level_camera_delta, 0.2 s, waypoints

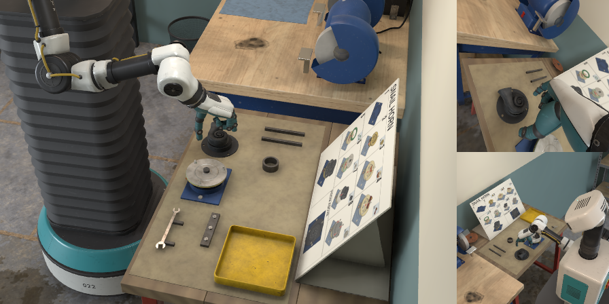R -31 939 1174, 1 100 -1, 94 0 35, 53, tips 15 0 124, 15 93 125, 7 43 74, -10 40 66, -21 39 60. Base. Camera 1010, 0 65 76, 100 0 0

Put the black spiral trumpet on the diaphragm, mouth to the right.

R505507526501473500499t500500500i500500501m500500500r500500500l500500500 B500500500
